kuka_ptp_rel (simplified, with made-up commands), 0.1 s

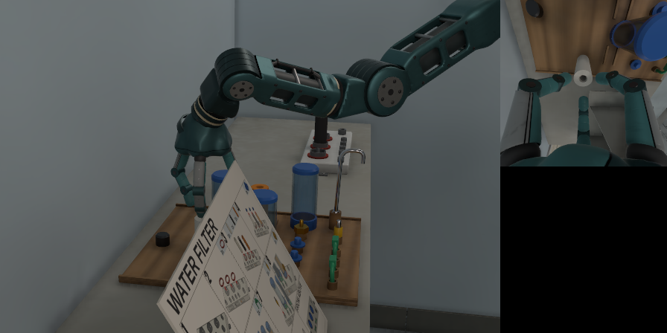R joints -49 54 52 -34 -85 -124, 514 408 148, 0 -1 -100, -98 18 0, 45, tips 0 -31 152, 26 15 152, -27 15 152. Torso joints 698. Base. Camera 15 1317 554, 39 -86 -31, -91 -42 1

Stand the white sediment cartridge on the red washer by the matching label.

PTP_REL {A1 -0.05, A2 -0.13, A3 0.11, A4 -0.02, A5 -0.01, A6 0.05}
GRIP(45.0)
